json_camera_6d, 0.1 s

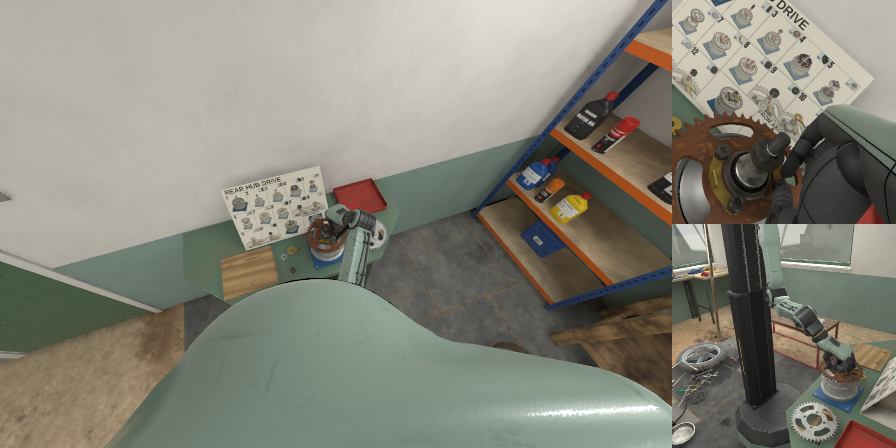R -6 18 992, -4 48 88, -52 -76 39, 3, tips 22 40 129, 24 73 131, 8 52 81, -13 49 72. Base. Head -14 58. Camera 993, 0 -53 -84
{"arm": {"position": [-0.006, 0.018, 0.992], "rotation": [-0.853, 0.439, -0.281, -0.520, -0.758, 0.394], "gripper": 0.003, "thumb": [0.022, 0.040, 0.129], "index": [0.024, 0.073, 0.131], "middle": [0.008, 0.052, 0.081], "ring": [-0.013, 0.049, 0.072]}, "base": [0.000, 0.000, 0.000], "head": [-0.243, 1.006]}

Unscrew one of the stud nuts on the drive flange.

{"arm": {"position": [-0.005, 0.020, 0.994], "rotation": [-0.955, 0.252, -0.159, -0.297, -0.848, 0.440], "gripper": 0.005, "thumb": [0.023, 0.040, 0.129], "index": [0.024, 0.073, 0.130], "middle": [0.008, 0.052, 0.087], "ring": [-0.013, 0.049, 0.078]}, "base": [0.000, 0.000, 0.000], "head": [-0.243, 1.006]}
